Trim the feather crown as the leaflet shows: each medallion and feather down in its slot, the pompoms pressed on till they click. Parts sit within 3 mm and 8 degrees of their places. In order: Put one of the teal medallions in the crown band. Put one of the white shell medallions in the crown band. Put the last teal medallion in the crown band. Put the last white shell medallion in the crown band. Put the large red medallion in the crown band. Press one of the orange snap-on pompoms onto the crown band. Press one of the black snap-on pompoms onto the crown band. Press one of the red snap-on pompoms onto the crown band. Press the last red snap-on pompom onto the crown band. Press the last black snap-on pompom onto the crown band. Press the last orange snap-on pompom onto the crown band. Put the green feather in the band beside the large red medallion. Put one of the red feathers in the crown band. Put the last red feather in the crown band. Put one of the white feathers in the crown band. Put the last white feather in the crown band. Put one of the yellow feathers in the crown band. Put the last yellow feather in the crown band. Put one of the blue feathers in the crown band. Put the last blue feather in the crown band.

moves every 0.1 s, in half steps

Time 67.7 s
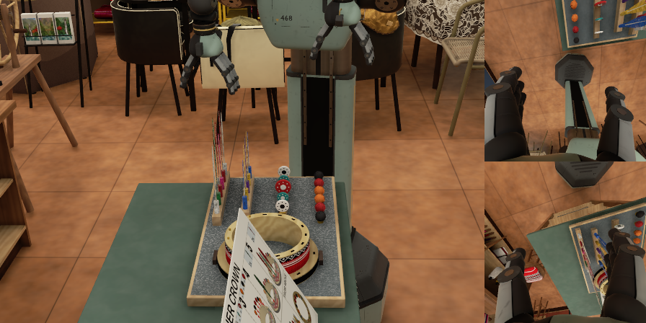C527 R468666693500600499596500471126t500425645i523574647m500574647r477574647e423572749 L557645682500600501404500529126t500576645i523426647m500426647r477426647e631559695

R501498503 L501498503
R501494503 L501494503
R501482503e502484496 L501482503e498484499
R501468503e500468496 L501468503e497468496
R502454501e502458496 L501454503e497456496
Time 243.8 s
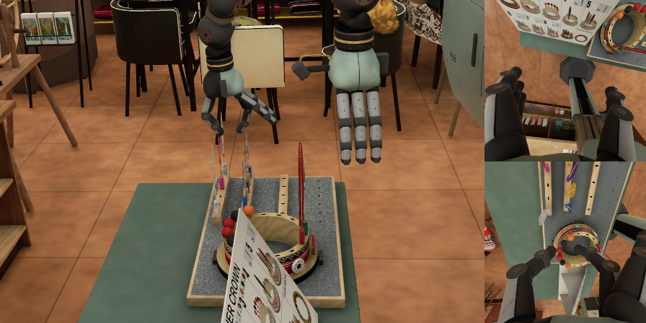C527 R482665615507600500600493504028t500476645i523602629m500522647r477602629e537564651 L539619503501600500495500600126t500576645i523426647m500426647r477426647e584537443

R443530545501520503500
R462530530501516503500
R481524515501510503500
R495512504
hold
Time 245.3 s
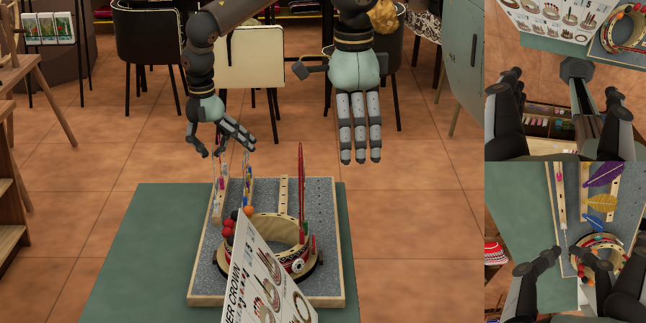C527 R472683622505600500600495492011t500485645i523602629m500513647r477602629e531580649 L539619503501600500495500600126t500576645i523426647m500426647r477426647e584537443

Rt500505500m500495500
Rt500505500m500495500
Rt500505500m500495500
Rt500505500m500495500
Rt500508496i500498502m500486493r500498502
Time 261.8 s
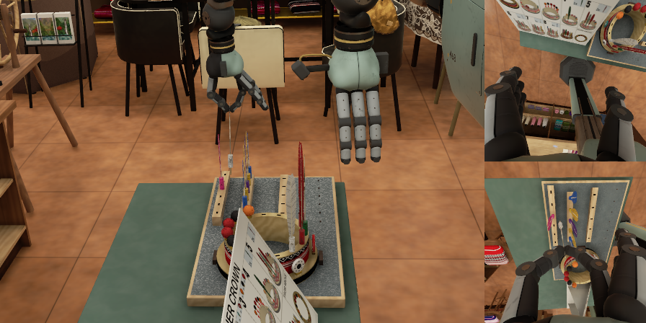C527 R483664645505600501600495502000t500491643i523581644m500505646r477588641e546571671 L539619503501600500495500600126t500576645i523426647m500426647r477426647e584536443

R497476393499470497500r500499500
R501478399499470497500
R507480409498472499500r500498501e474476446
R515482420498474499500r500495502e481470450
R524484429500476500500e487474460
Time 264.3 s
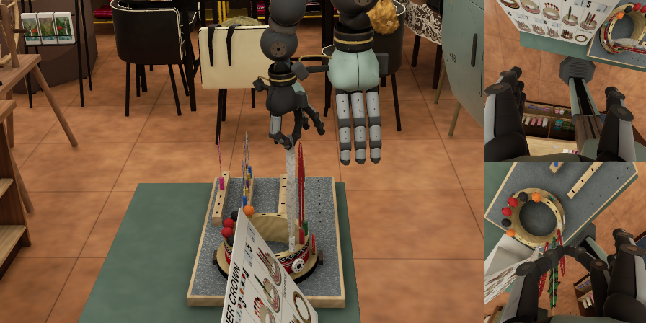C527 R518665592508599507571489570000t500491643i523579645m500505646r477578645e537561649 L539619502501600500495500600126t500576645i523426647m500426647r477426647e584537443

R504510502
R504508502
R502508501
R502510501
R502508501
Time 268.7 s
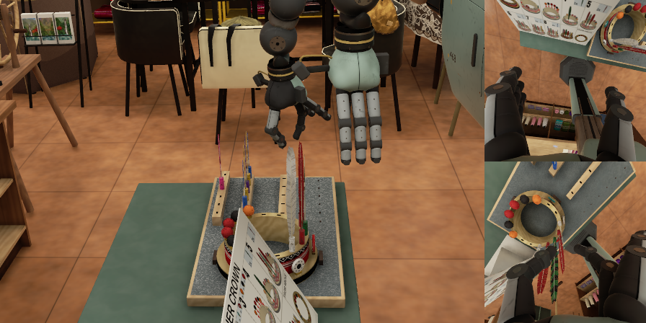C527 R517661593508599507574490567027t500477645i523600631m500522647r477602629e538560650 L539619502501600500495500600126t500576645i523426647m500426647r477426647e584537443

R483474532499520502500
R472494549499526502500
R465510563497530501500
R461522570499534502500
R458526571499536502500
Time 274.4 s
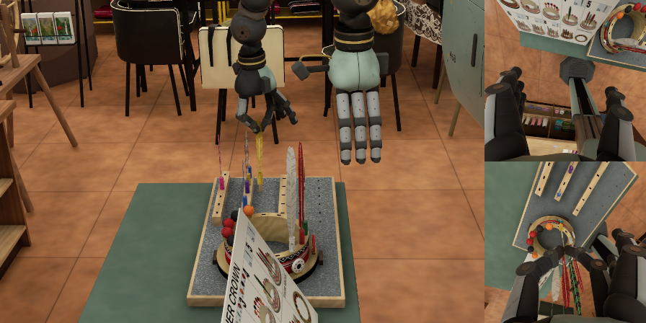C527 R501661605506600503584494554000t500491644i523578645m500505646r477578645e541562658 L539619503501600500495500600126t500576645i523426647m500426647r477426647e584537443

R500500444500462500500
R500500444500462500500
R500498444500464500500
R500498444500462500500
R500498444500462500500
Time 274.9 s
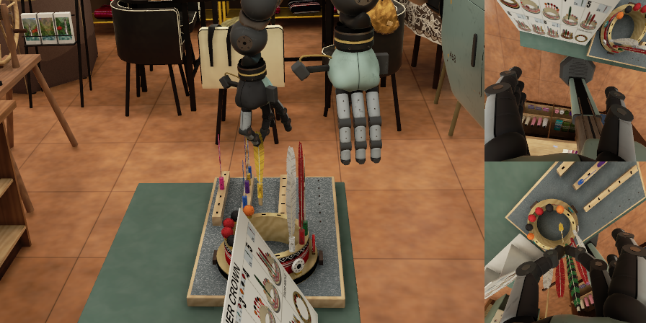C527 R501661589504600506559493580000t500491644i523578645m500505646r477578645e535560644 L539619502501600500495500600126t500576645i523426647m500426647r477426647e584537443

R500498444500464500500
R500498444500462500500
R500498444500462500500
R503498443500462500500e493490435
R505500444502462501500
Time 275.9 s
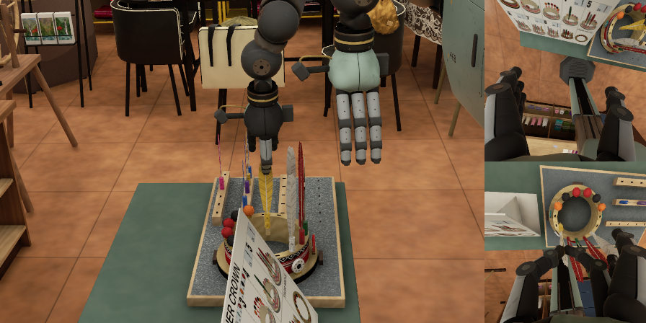C527 R503662560500600509495491599000t500491644i523578645m500505646r477578645e532557614 L539619502501600500495500600126t500576645i523426647m500426647r477426647e584537443

R531516467500468500500
R522520480500476500500
R512522490500484500500
R505516498499490502500
hold
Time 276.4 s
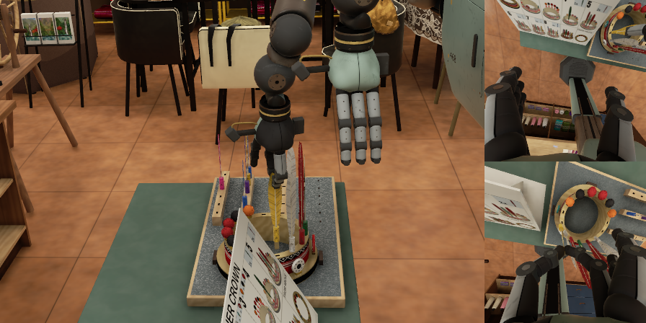C527 R508667554497600509475490596000t500491644i523578645m500505646r477578645e532560609 L539619502501600500495500600126t500576645i523426647m500426647r477426647e584537443

hold
hold
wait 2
R503498504
R502498505
hold
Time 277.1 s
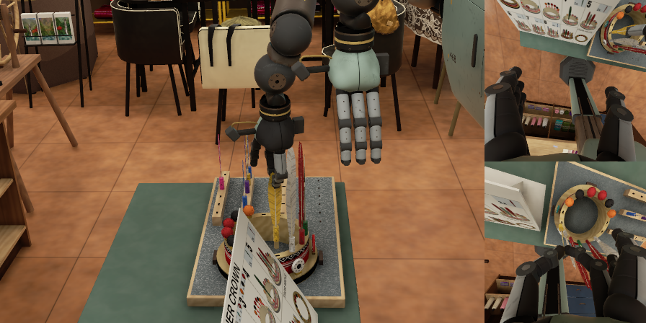C527 R508667554497600509475490596000t500491644i523578645m500505646r477578645e532560610 L539619502501600500495500600126t500576645i523426647m500426647r477426647e584537443

hold
hold
R503510506501500498500
R506520510504502497500
R504520509
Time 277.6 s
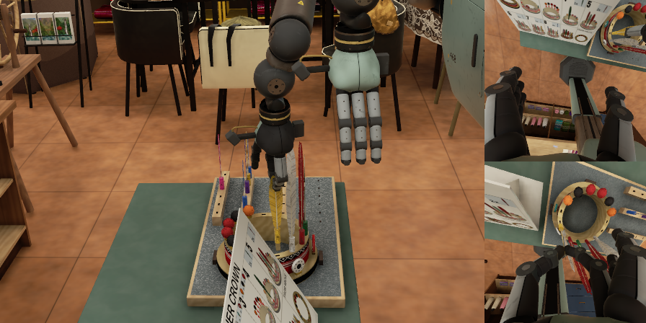C527 R508670555498599511476489596000t500491644i523578645m500505646r477578645e531561609 L539619502501600500495500600126t500576645i523426647m500426647r477426647e584537443

R502516505
R501514503
R502510501
R502508501
R503508504
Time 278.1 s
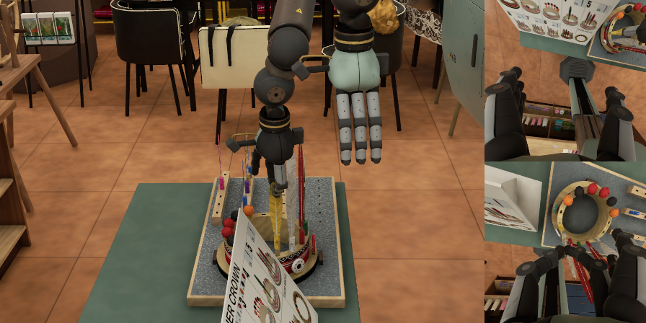C527 R508673555498599511476489596000t500491644i523578645m500505646r477578645e530563609 L539619502501600500495500600126t500576645i523426647m500426647r477426647e584537443

R503510504
R503508504
R502504501
hold
hold
hold
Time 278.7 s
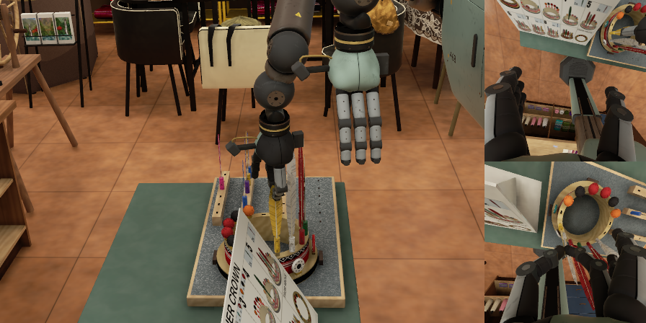C527 R508675555498599511476489596000t500491644i523578645m500505646r477578645e530565608 L539619502501600500495500600126t500576645i523426647m500426647r477426647e584537443

R503506504
R503514504
R503516504
R502512501
R502508501
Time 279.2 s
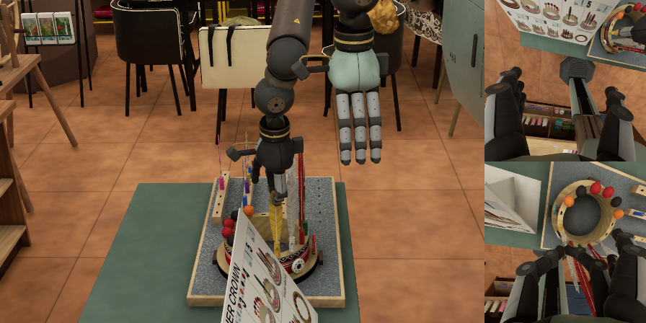C527 R508678555498599511476489596000t500491644i523578645m500505646r477578645e529567608 L539619502501600500495500600126t500576645i523426647m500426647r477426647e584537443

R504508502
hold
hold
hold
R503506504t500517491m500472483
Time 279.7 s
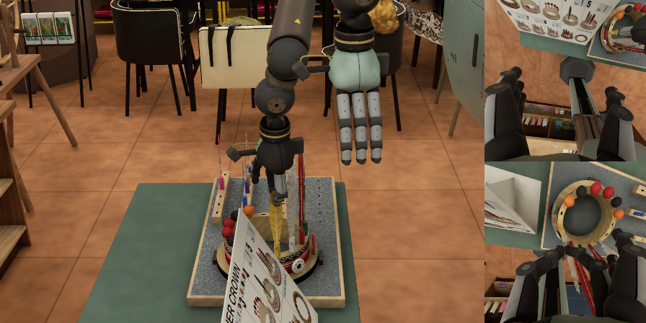C527 R508678555498599511476489596000t500491643i523578645m500505646r477578645e529567608 L539619502501600500495500600126t500576645i523426647m500426647r477426647e584537443

R503504504t500506498m500490496
R503502504t500499500m500500501
Rm500500499
Rt500499500m500500499
Rt500499500m500500499
Rt500497500i500502499m500502500r500502499
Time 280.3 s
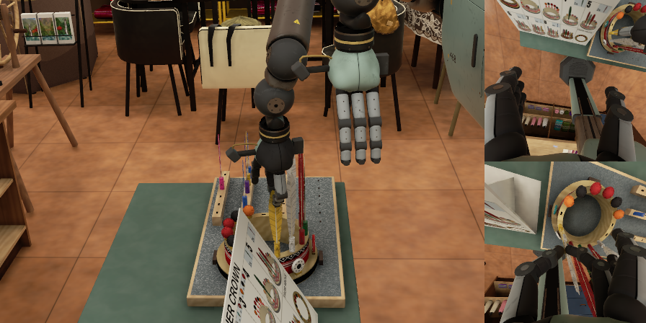C527 R508679556498599511476489596001t500489644i523578645m500508646r477578645e529567608 L539619502501600500495500600126t500576645i523426647m500426647r477426647e584537443

Rt500492500i500509495m500509500r500509495
R504498502t500491500i500514493m500510500r500514492
Rt500494501i500518489m500506501r500516490
Ri500514491r500515490
R504482502t500496501i500510492m500504501r500510492
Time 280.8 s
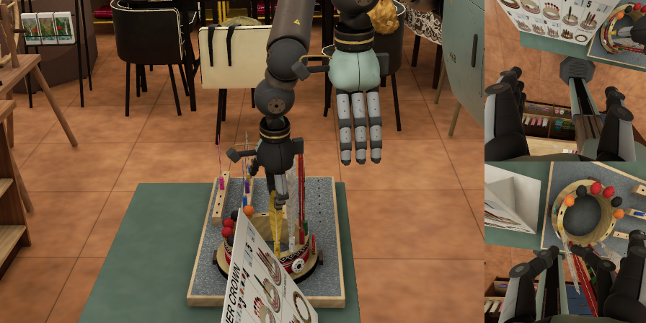C527 R508679556498599511476489596017t500481645i523596635m500516647r477595635e529567608 L539619502501600500495500600126t500576645i523426647m500426647r477426647e584537443

R503458504t500495501i500506495m500506500r500507495
R502440505500506500500t500496500i500504497
R501436507498514499500r500503497
R500444518498520499500
R498454530500524500500
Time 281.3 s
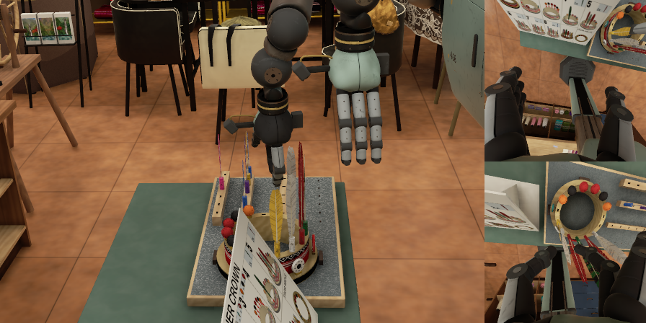C527 R508665557500599510485490598027t500477645i523603629m500522647r477602630e532559612 L539619502501600500495500600126t500576645i523426647m500426647r477426647e584537443

R495468545500528500500
R493478557498530499500
R491488570499534502500
R492496575499536502500e505498559
R492502575500536500500
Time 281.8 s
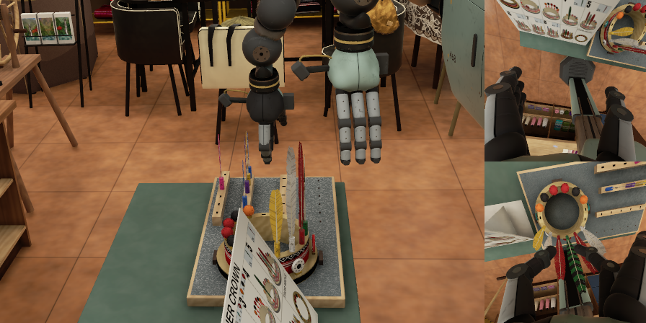C527 R505660575502600509518491598028t500477645i523602629m500522647r477602629e533557628 L539619502501600500495500600126t500576645i523426647m500426647r477426647e584537443

R490506576500538500500
R491512574500536500500
R490512576499536502500
R491512574499536502500
R492512575500538500500
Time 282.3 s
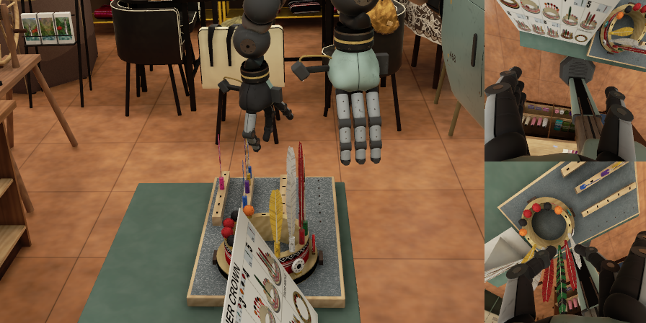C527 R502663595504600507551492586028t500477645i523602629m500522647r477602629e535561645 L539619502501600500495500600126t500576645i523426647m500426647r477426647e584537443

R492512575500538500500
R491512574499536502500
R492512572499536502500
R492512572499536502500e520512544
R492512572499536502500
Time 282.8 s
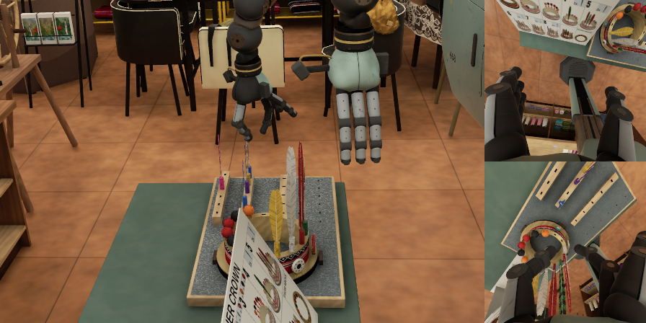C527 R499667615506600504577493563028t500477645i523602629m500522647r477602629e541565660 L539619503501600500495500600126t500576645i523426647m500426647r477426647e584537443

R491510574500538500500
R491512574500538500500
R490512571501536503500
R492512572501536503500
R492512572499536502500
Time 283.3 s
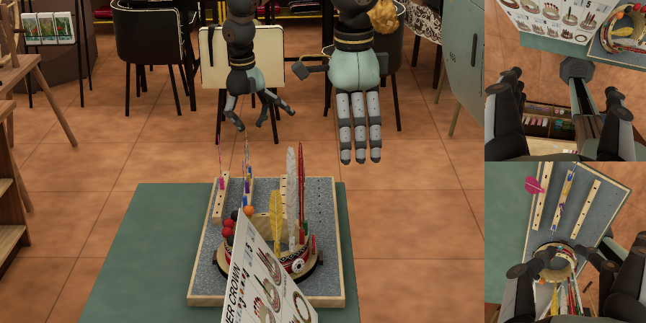C527 R496671635506600502595494532028t500477645i523602629m500522647r477602629e547570672 L539619503501600500495500600126t500576645i523426647m500426647r477426647e584537443

R492512572500536500500
R492512572502538501500e516512522
R491512570501536503500e515510519
R492514563501534503500
R496518547502528501500
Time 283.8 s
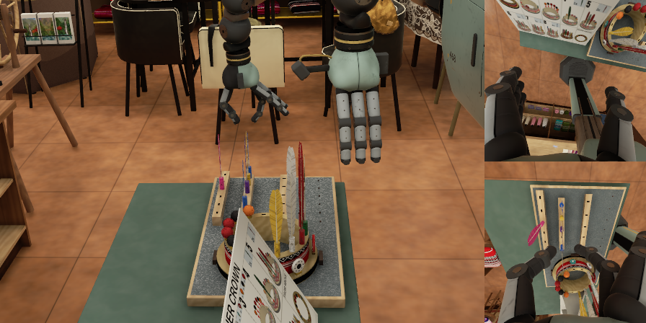C527 R493675654505600500600495499028t500477645i523602629m500522647r477602629e552574679 L539619503501600500495500600126t500576645i523426647m500426647r477426647e584537443

R497520528502520501500
R500514513
R503504504500504500500
hold
hold
hold
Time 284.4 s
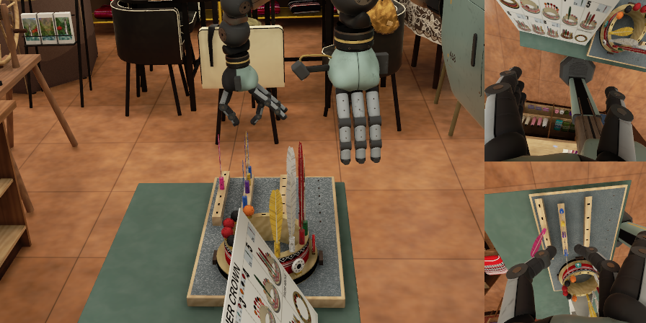C527 R492678657505600500600495492028t500477645i523602629m500522647r477602629e553576680 L539619503501600500495500600126t500576645i523426647m500426647r477426647e584537443

hold
R502498496
R501498494
hold
hold
hold
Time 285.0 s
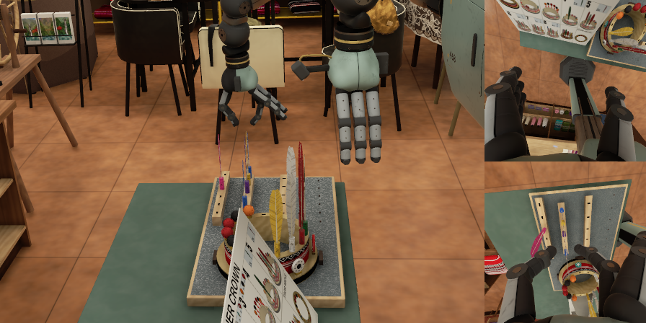C527 R492678656505600500600495492028t500477645i523602629m500522647r477602629e552576680 L539619503501600500495500600126t500576645i523426647m500426647r477426647e584537443

R504516502t500502500m500497500
R504536502t500505500m500494500
R502546501
R501542498t500505500m500494500e490532497
R503528499t500505500m500494500e494526499
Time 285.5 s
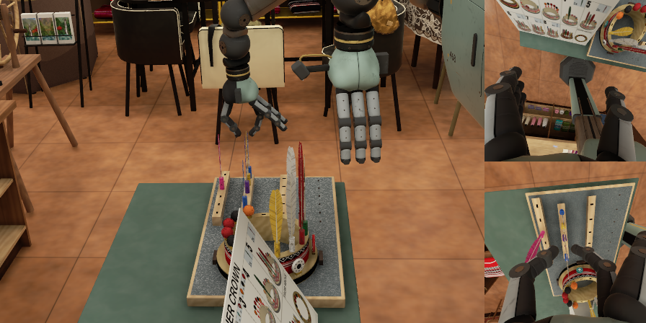C527 R492687656505600500600495492018t500481645i523602629m500516647r477602629e551581679 L539619503501600500495500600126t500576645i523426647m500426647r477426647e584537443

R504514500t500505500m500494500e499514502
R503504499t500505500m500494500
Rt500505500m500494500
Rt500505500m500494500
Rt500505500m500495499
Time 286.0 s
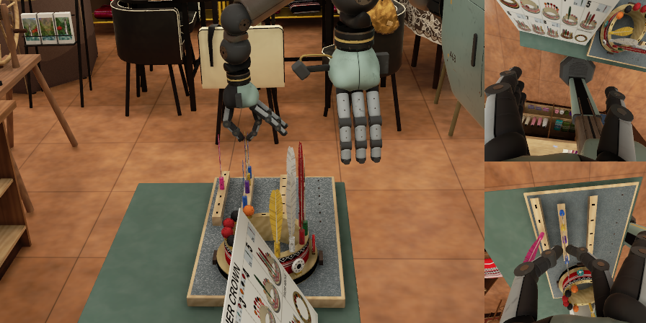C527 R492689656505600500600495492004t500487645i523602629m500509647r477602629e551583679 L539619503501600500495500600126t500576645i523426647m500426647r477426647e584537443

Rt500505500
Rt500505498m500490496r500499501
Rt500513493i500497503m500476487r500495504
R503494499t500522487i500494505m500465476r500494505
R503478499t500523486i500493506m500464474r500494505
R503460499500498500500t500524486i500494505m500464474r500494505
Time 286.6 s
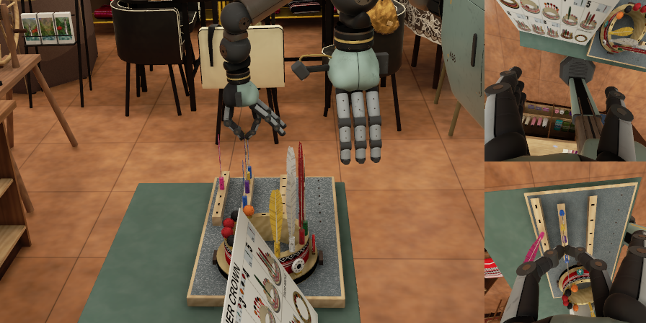C527 R492687656505600500600495492000t500491644i523598634m500505646r477597634e551582680 L539619503501600500495500600126t500576645i523426647m500426647r477426647e584537443

R504448497500492500500i500494505r500493505
R505442498500484500500i500494505r500493505
R511432497500476500500r500493504
R519426494500470500500i500496502r500493504
R531432493501468498500r500493504
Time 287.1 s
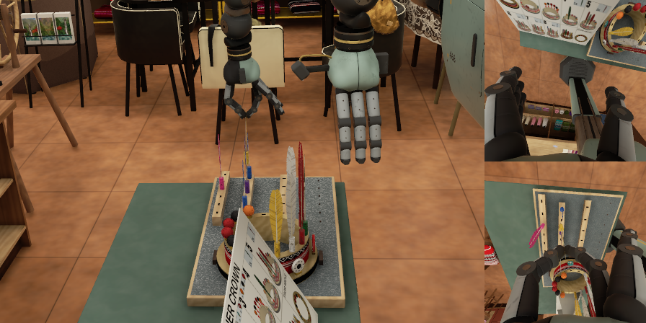C527 R493672656505600500600495506000t500491644i523589640m500505646r477588640e555575682 L539619503501600500495500600126t500576645i523426647m500426647r477426647e584537443

R540446489501470498500r500493504
R542460477501472498500e516470504
R538472461501472498500e506462492
R532480442501470498500r500497501e491470482
R526486428499466497500e480478474
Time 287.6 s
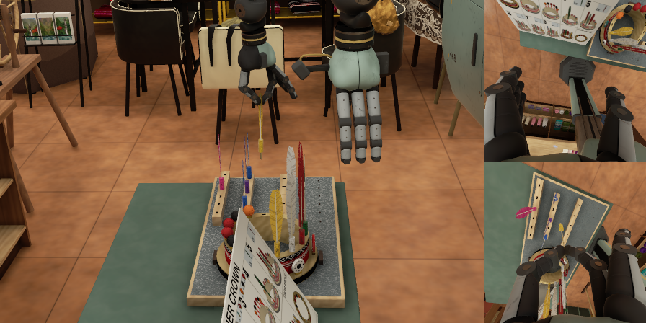C527 R504661647505600503593494537000t500491644i523584643m500505646r477580644e559567682 L539618503501600500495500600126t500576645i523426647m500426647r477426647e584537443

R519492420499464497500
R517496416501464498500
R515498415501464498500
R514498413501462498500
R514498413501462498500
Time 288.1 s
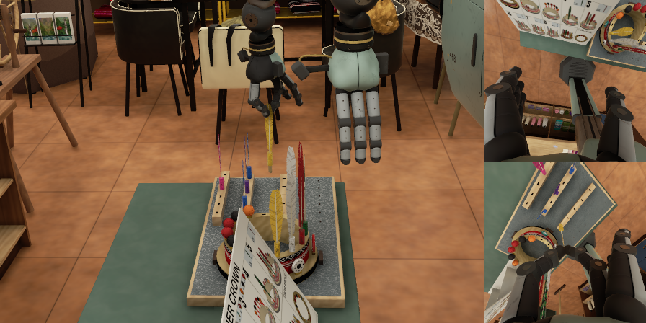C527 R507660627506600505577492564000t500491644i523584643m500505646r477578645e550563672 L539619503501600500495500600126t500576645i523426647m500426647r477426647e584537443

R513500414500462500500e461486441
R512504416500464500500e463486438
R513508419501464498500e463492438
R512516430499468497500e466502444
R508522446498472499500e473506452
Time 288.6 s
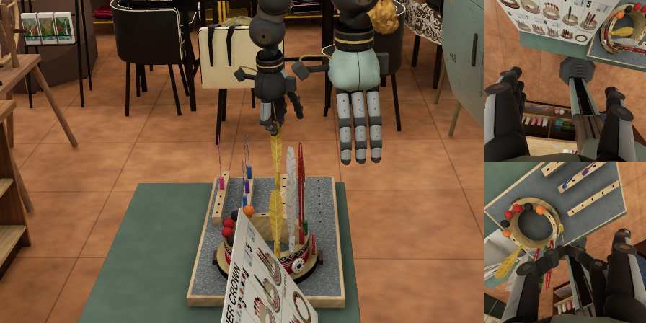C527 R511662603505600508548490587000t500491644i523584643m500505646r477578645e540560655 L539619502501600500495500600126t500576645i523426647m500426647r477426647e584536443

R505530469500480500500
R505530487500486500500
R504518497
R503506499499498502500
hold
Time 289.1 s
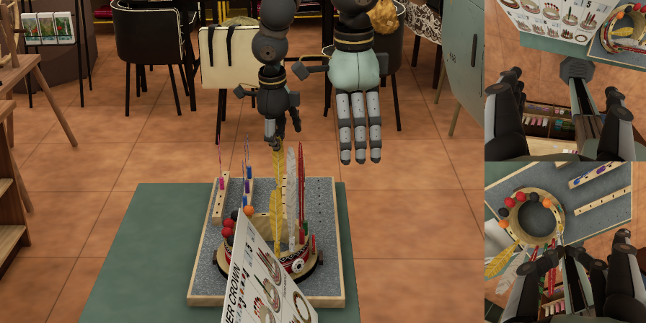C527 R511668598504599509537490592000t500491644i523584643m500505646r477578645e537562651 L539619503501600500495500600126t500576645i523426647m500426647r477426647e584537443

hold
hold
R502498501
R501498503
hold
hold
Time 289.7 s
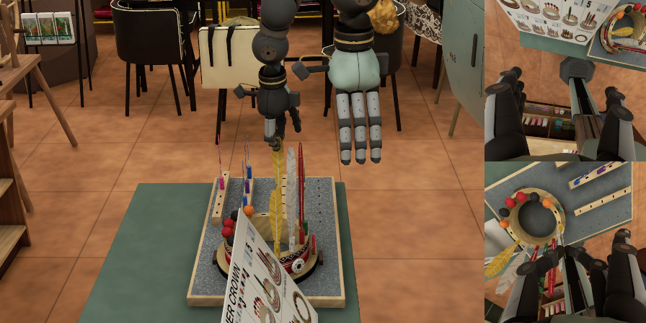C527 R511668598503600509537490592000t500491644i523584643m500505646r477578645e537562651 L539619503501600500495500600126t500576645i523426647m500426647r477426647e584537443

hold
R500508500
R498516499498500499500
R500516500
R502512501
R502510501
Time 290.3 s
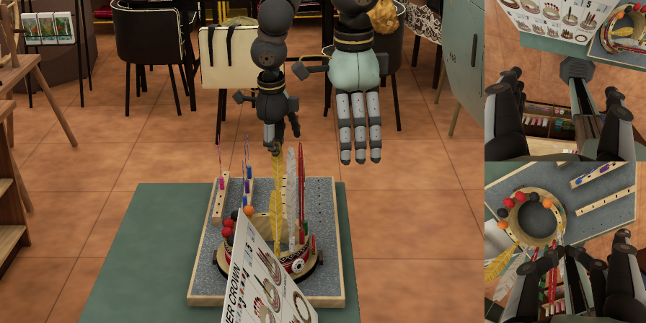C527 R511671598504600508537491592000t500491644i523584643m500505646r477578645e536564651 L539619503501600500495500600126t500576645i523426647m500426647r477426647e584537443

R502510501
R504510502
R504510500
R503510499
R502508501
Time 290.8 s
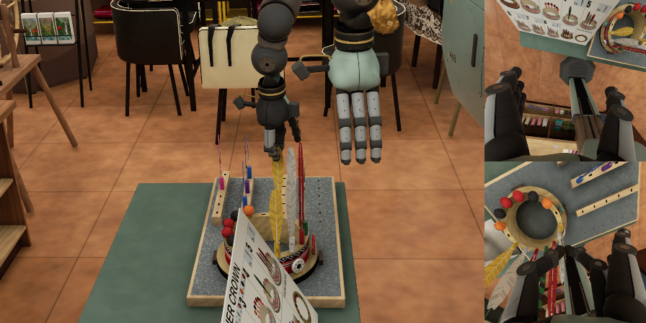C527 R511674598504600508537491592000t500491644i523584643m500505646r477578645e535566650 L539619503501600500495500600126t500576645i523426647m500426647r477426647e584537443

R502504501
hold
hold
hold
R502506501
R502514501
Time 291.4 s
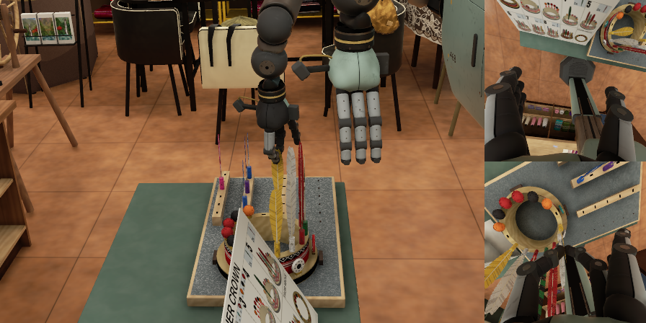C527 R511676598504600508537491592000t500491644i523584643m500505646r477578645e535567650 L539619502501600500495500600126t500576645i523426647m500426647r477426647e584537443

R502516501
R502512501
R502508501
R502506501
R504506502
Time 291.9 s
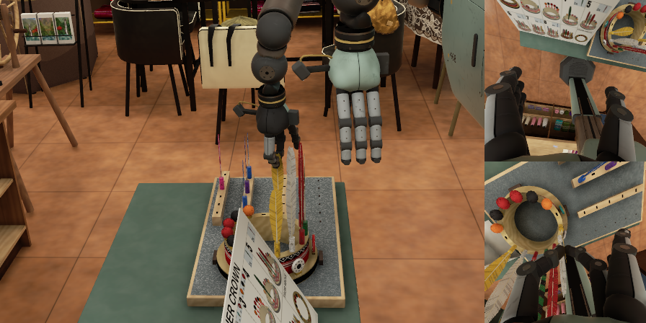C527 R511678598504600508537491592000t500492644i523584643m500505646r477578645e534569650 L539619502501600500495500600126t500576645i523426647m500426647r477426647e584537443

hold
hold
hold
Rt500512494i500503499m500480489
R504502502t500499500i500501500m500499500
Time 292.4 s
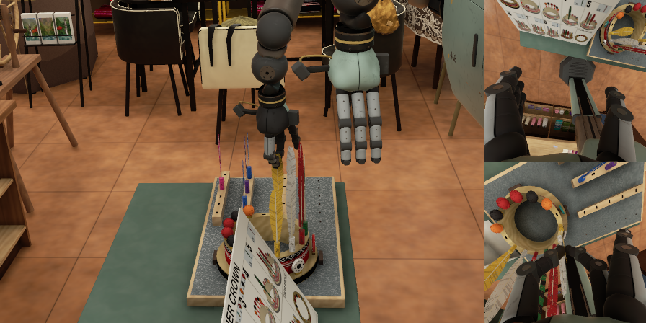C527 R511678598504600508537491592000t500492644i523584643m500505646r477578645e534569650 L539619502501600500495500600126t500576645i523426647m500426647r477426647e584537443

Rm500501500
R501500503i500498501
Rt500499500
Ri500499500m500500499r500502499
R504500502t500494500i500505497m500505499r500506497
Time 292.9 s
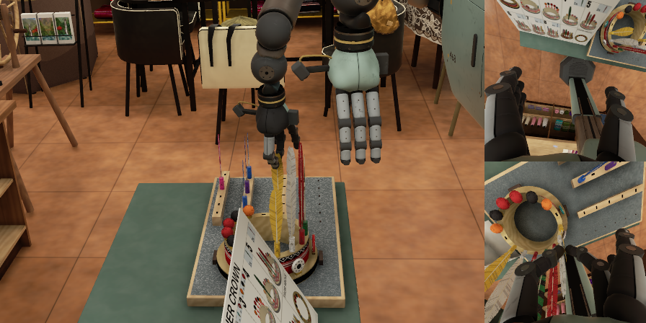C527 R511678598504600508537491592001t500489644i523583644m500508646r477579644e534569650 L539619502501600500495500600126t500576645i523426647m500426647r477426647e584537443

Rt500490501i500512492m500510500r500513493
Ri500513491r500514492
Rt500496501i500511492m500505501r500513491
Ri500509493m500501500r500512491
Rt500501500i500507494r500509493
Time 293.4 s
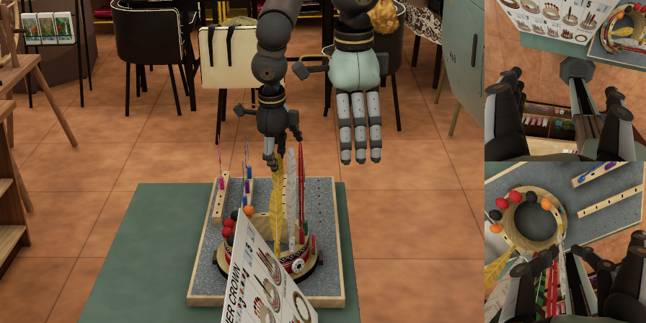C527 R511679598504600508537491592018t500481645i523599632m500517647r477598633e534569650 L539619503501600500495500600126t500576645i523426647m500426647r477426647e584537443

R503490499t500498500m500503500
R503468499t500495500m500506500r500503498
R502448501499502502500m500505500
R504436502499514502500
R502434505500524500500
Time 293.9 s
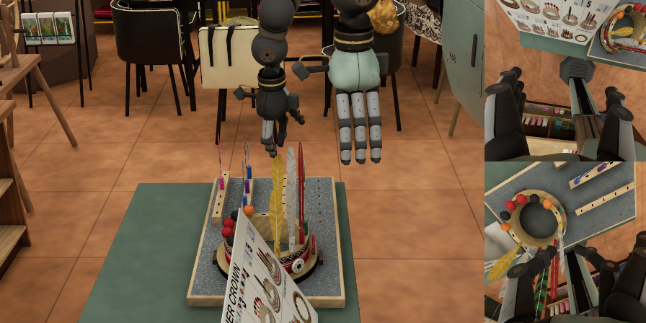C527 R511667598504600507544492590027t500477645i523602629m500522647r477603629e537564652 L539619502501600500495500600126t500576645i523426647m500426647r477426647e584537443

R497440510500532500500e516470508
R490452515500534500500
R483466523498534499500
R479484532498532499500e511490513
R475504539499534502500e510490507
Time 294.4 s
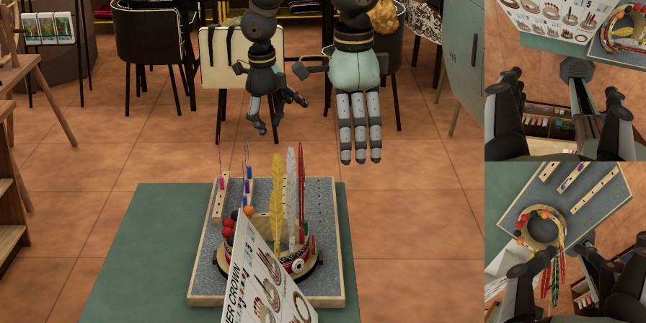C527 R506658604506600505569492572028t500476645i523602629m500522647r477603629e541559656 L539619503501600500495500600126t500576645i523426647m500426647r477426647e584537443

R472520540501536503500
R473530538499538502500
R476534537499538502500
R476538537499538502500
R477538535499538502500
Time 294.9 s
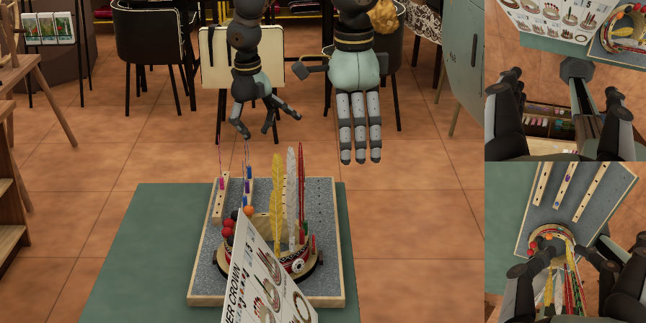C527 R499666613506600503589493546028t500476645i523602629m500522647r477603629e541564661 L539619503501600500495500600126t500576645i523426647m500426647r477426647e584537443

R478536534499536502500
R479536532501536503500
R479536532502538501500
R479538532502538501500
R481538528501534503500
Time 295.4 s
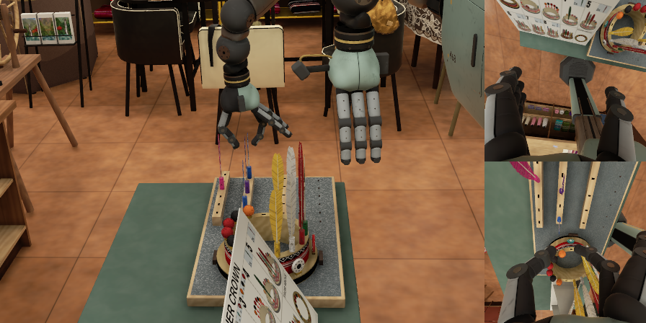C527 R492678623506600501599494509028t500476645i523602629m500522647r477603629e540573663 L539619503501600500495500600126t500576645i523426647m500426647r477426647e584537443

R483536523499530502500
R490528515499524502500
R498520508501518503500
R501510503
hold
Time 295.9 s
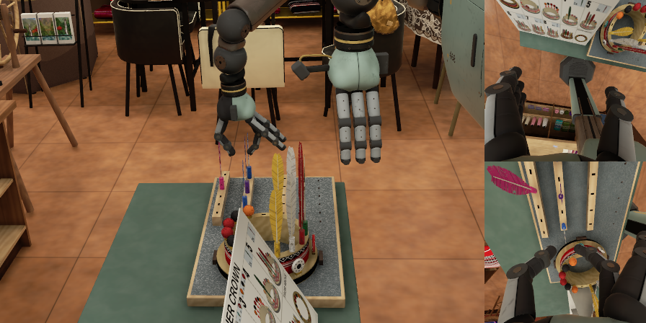C527 R490684626505600500600495492028t500476645i523602629m500522647r477603629e540578665 L539619503501600500495500600126t500576645i523426647m500426647r477426647e584537443

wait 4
R504496497
hold
R503498499
hold
hold
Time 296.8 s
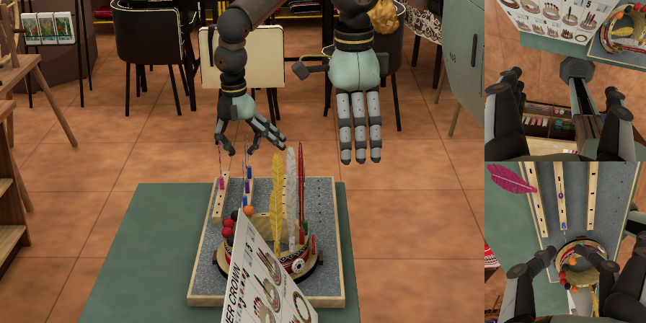C527 R490684626505600500600495492028t500476645i523602629m500522647r477603629e540578665 L539619503501600500495500600126t500576645i523426647m500426647r477426647e584537443

R503518499t500503500m500498500
R504536497t500506500m500495500
R505544498
R503542499t500506500m500495500
R502530501t500506500m500495500
